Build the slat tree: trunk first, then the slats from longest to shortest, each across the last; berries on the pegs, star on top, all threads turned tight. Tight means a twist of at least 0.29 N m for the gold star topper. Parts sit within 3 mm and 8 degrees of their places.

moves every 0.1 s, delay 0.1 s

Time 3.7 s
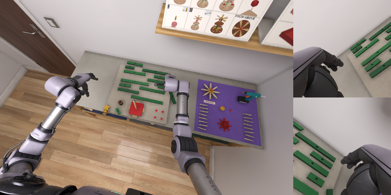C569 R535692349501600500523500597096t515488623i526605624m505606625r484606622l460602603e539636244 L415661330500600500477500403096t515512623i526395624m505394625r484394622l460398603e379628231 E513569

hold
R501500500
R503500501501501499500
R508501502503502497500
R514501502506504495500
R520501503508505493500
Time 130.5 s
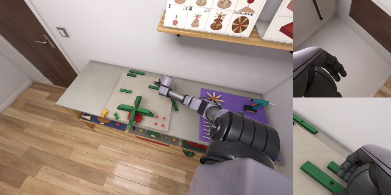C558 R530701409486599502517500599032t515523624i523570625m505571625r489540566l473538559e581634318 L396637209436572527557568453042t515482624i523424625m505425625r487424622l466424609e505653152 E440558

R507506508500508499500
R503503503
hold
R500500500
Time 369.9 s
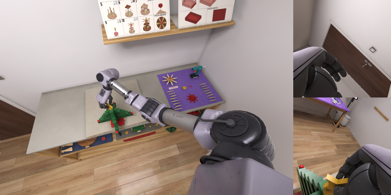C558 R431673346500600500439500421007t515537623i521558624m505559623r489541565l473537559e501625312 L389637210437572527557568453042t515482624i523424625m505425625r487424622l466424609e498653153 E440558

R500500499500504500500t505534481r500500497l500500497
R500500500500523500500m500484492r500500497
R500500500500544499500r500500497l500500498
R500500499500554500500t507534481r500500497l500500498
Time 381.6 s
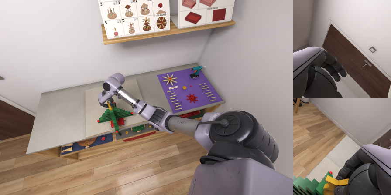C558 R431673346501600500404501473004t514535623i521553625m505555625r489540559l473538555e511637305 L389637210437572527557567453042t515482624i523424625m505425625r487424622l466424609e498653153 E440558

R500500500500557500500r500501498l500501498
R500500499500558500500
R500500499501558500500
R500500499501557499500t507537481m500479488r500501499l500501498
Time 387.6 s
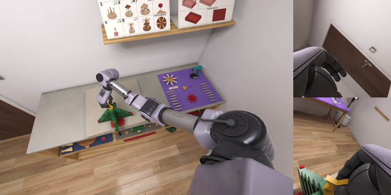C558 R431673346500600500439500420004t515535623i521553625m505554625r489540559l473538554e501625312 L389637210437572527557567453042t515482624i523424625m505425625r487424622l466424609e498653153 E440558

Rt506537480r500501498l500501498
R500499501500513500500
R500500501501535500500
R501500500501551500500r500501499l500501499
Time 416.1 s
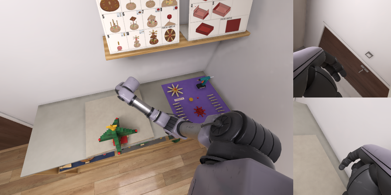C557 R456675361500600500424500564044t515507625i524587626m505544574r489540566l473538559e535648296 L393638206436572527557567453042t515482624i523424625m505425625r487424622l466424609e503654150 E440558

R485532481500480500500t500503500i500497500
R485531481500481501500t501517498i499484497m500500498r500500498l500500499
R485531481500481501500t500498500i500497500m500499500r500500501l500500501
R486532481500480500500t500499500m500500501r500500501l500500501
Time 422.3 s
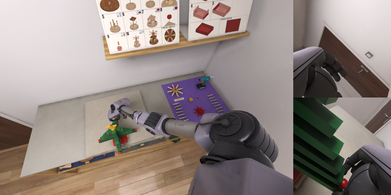C557 R436725337500600500403500477013t515525624i522561625m505545563r488542556l472540551e510637297 L394638206437572527557567453042t515482624i523424625m505425625r487424622l466424609e503654150 E440558

R496500499500499500500t501514497
R496500499500498500500r500501500
R497499499
R500499500500501500500
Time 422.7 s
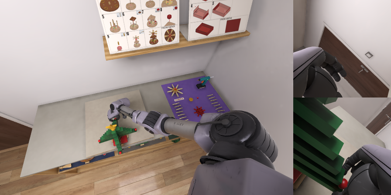C557 R435725337501600500403501476013t515525624i522561625m505545563r488543556l472540551e508636298 L394638206437572527557567453042t515482624i523424625m505425625r487424622l466424609e503654150 E440558

R500500500
hold
hold
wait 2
R499499499500499501500
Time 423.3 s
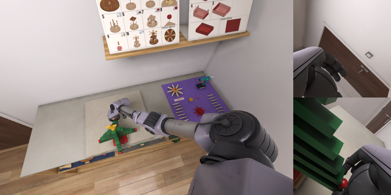C557 R435725337501600500403501477013t515525624i522561625m505545563r488543556l472540551e509636298 L394638206437572527557567453042t515482624i523424625m505425625r487424622l466424609e503654150 E440558

hold
R498498499499499501500
R498498499499499501500
R497499499i499493498
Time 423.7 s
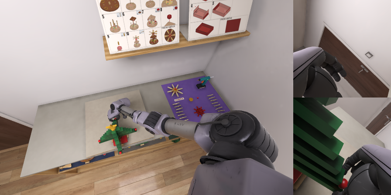C557 R435725337500600500403500476013t515525624i522561625m505545563r488543556l472540551e509636298 L394638206437572527557567453042t515482624i523424625m505425625r487424622l466424609e503654150 E440558

R497499499500499500500
Rt501512497
Ri499494498
Rt502511497
R497499499i500495499
hold
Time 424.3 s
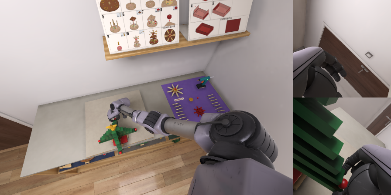C557 R435725337500600500403500475013t515525624i522561625m505545563r488543556l472540551e508636298 L394638206437572527557567453042t515482624i523424625m505425625r487424622l466424609e503654150 E440558

Rt501515497i499493498
R498499499500499501500i499492498
R497499499t501513497i499493498
R497499498500499500500t502512497i500495498
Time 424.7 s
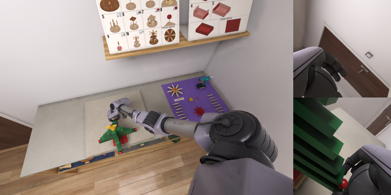C557 R435725337500600500403500474013t515525624i522561625m505545563r488543556l472540551e508636298 L394638206437572527557567453042t515482624i523424625m505425625r487424622l466424609e503654150 E440558

R496499498500499500500t501509498i500497499
R496499498500498500500t501508499i500499500m500500501r500499501l500500501
Rt501509498m500500502r500499502
R496499499i500498499
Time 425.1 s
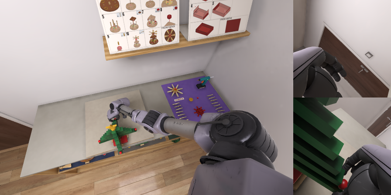C557 R435725337500600500404500473014t515524625i522561625m505545563r488543556l472540551e507635299 L394638206437572527557567453042t515482624i523424625m505425625r487424622l466424609e503654150 E440558

R496499499500499501500t501509498i500499499l500500501
Rt501507499m500499501r500499501
Rt501513497i500497499l500499501
Rt501518495i499493498
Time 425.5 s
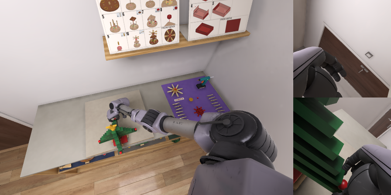C557 R434725336500600500404500471014t515523625i522560625m505544566r488541558l472539553e506634299 L394638206437572527557567453042t515482624i523424625m505425625r487424622l466424609e503654150 E440558

Rt502523494i499490497m500501499r500501499l500500499
Ri499489496m500501498r500501498
R496499498499499500500t502519495m500501498
Rt502518495i499491497l500501499
R495499498500499500500t502517496i499492498m500500499
R496499498500499501500t502516496i500493498r500501499
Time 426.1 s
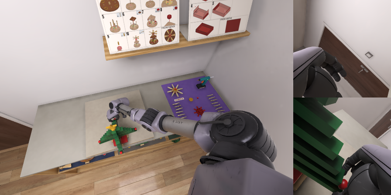C557 R434725336500600499404500471013t515525624i522560625m505545564r488542557l472540551e505632300 L393638206437572527557568453042t515482624i523424625m505425625r487424622l466424609e503654150 E440558

R495498498500498501500t502515496
Rt502514497i500496499
R495499498500498500500t501512497i500497499
R495499498i500498499
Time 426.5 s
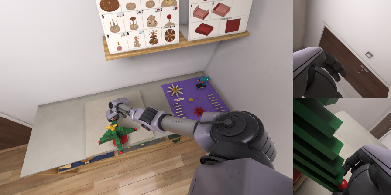C557 R433725336500600500405500469014t515524624i522560625m505545563r488543556l472540551e504631301 L394638206437572527557567453042t515482624i523424625m505425625r487424622l466424609e503654150 E440558

Rt501512498
Rt501514497i500497499
Rt502521495i500493498
Rt502522494i500492497
Rt501520495
Rt501518496i499494498
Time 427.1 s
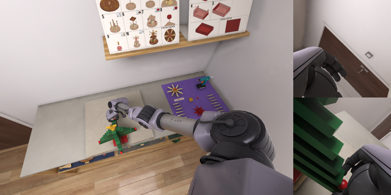C557 R433725336500600500405500468014t515524624i522559624m505545563r488543556l472540551e501628302 L394638206437572527557567453042t515482624i523424625m505425625r487424622l466424609e503654150 E440558

R497498499
R497498499500501501500t502519495
R498499499t502518495
R498499499500502501500t501517496i499494498
R498499500t502516496i500495498
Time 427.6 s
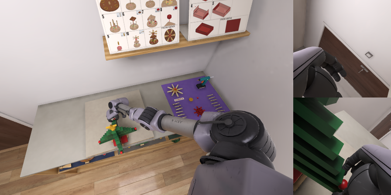C557 R433725336500600500405500469013t515524624i522560625m505545563r488543556l472540551e503631301 L394638206437572527557567453042t515482624i523424625m505425625r487424622l466424609e503654150 E440558

R499499500t501515497
R499499500500501500500i500495499
R499499500500502500500t502517495i500493498
R499499500t502516496
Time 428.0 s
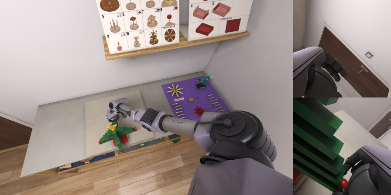C557 R434725336500600500404500471013t515525624i522561625m505545563r488543556l472540551e505633300 L394638206437572527557567453042t515482624i523424625m505425625r487424622l466424609e503654150 E440558

R499499500t502514497i500493498
R499499500500501500500t502512497i500494498
hold
Rt502510498i500495499
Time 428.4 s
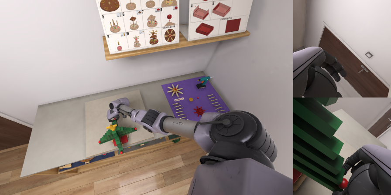C557 R434725336500600500404500472013t515526624i522562625m505545563r488543556l472540551e506634299 L394638206437572527557567453042t515482624i523424625m505425625r487424622l466424609e503654150 E440558

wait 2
R498499499500499500500
R497499499t501508498i500497499r500499501
R497499499500499500500t501506498i500498499m500500501r500499502l500499501
R497499499500498501500t501506499i500499500m500499503r500499503l500499502
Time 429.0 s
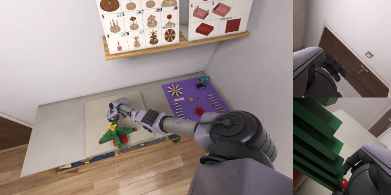C557 R434725336500600500404500472013t515525624i522562625m505545563r488543556l472540551e506633299 L394638206437572527557567453042t515482624i523424625m505425625r487424622l466424609e503654150 E440558

R497499499t502509498i500498499l500499502
R497499499500499500500t502514497i500494498
R496499499500499500500t502517496i500492497m500500499r500500499l500500499
R496499499500498500500t502519495i499491497m500501498r500500498
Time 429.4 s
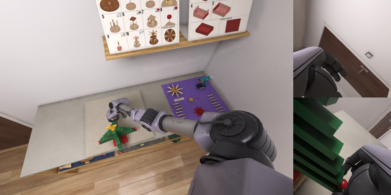C557 R434725336499600500405499470013t515524624i522561625m505544566r488542559l472539553e505632300 L394638206437572527557567453042t515482624i523424625m505425625r487424622l466424609e503654150 E440558

R496499499t502520495i499490497r500501498l500501499
R495499498m500501498l500501499
R495498498500499501500t502519495e487484507
R495498498500498501500t502518495i500492497r500500499e487483507
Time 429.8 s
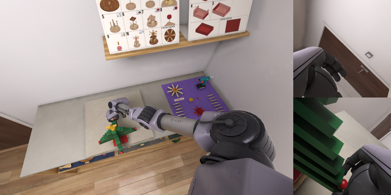C557 R433725336500600500405500468013t515524624i522560625m505545564r488543557l472540552e502629301 L394638206437572527557567453042t515482624i523424625m505425625r487424622l466424609e503654150 E440558

Rt502516496i500494498e494493503
R496498497500499500500t501515497i500495499
Ri500496499
hold
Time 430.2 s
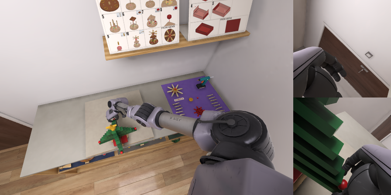C557 R433725336500600500406500466014t515523625i522560625m505545563r488543556l472540551e499625303 L394638206437572527557567453042t515482624i523424625m505425625r487424622l466424609e503654150 E440558

R496498497500499501500t501514497i500498499
Rt501512497i500499499e496495502
R496497497500498500500t501511498e492490503
R496497497t501513498m500500501r500500501e493492503
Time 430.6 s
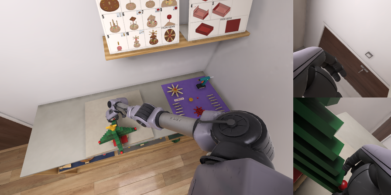C557 R433725335500600500406500466015t515523625i522560625m505545563r488543556l472540551e499625303 L394638206437572527557567453042t515482624i523424625m505425625r487424622l466424609e503654150 E440558

Rt502520495i500496499e496496501
Rt503524494i500493498
Rt503520495
Rt503518495i500494498m500500499r500500499
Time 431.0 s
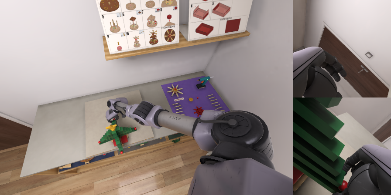C557 R433724335500600500407500464015t514523625i522559624m505545563r488543556l472540551e497623304 L394638206437572527557567453042t515482624i523424625m505425625r487424622l466424609e503654150 E440558

Rt503516496i500496499
Ri500497499
Rt503515497
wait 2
R496499499499501501500e505508496
R497499499499502501500e517524489
R500498499500503500500t502516496e522529486
R501498499500503500500e518521488
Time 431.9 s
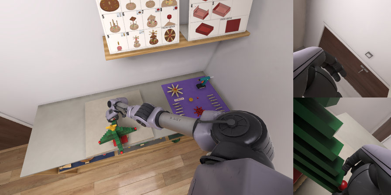C557 R433724336500600500406500465015t515523625i522560624m505545563r488543556l472540551e500627302 L394638206437572527557567453042t515482624i523424625m505425625r487424622l466424609e503654150 E440558

R500499499500503500500e510512493
R499499499t503517496i500494499e505505497
Rt503518495i500491497
hold
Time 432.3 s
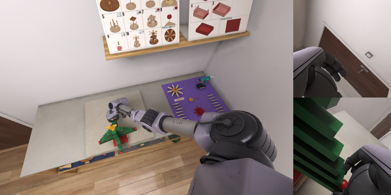C557 R434724336500600500405500469013t514525624i522562625m505545563r488543556l472540551e506633299 L394638206437572527557567453042t515482624i523424625m505425625r487424622l466424609e503654150 E440558

R498499499t502515496i499492497
Rt502513497i499494498 L500501500
R498498499t503514497e506511496 L500504500e500505500
Ri500493498e511522493 L499509500e499510500
Re513527493 L499513499e499515499
